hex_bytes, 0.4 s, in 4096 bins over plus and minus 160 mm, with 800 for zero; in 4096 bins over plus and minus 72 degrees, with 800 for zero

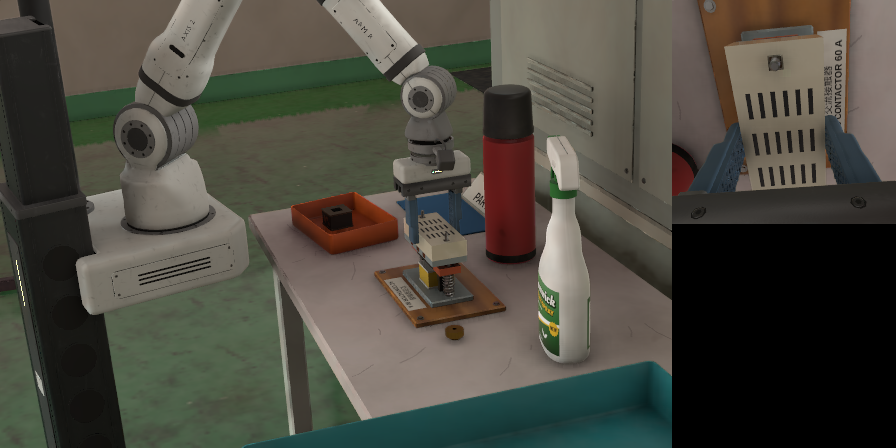R 106 647 1637, -1 100 0, -97 -1 -26, 56. Camera 1553, -3 36 93, 100 8 0

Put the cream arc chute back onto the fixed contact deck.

7FE8017E88008008005A0
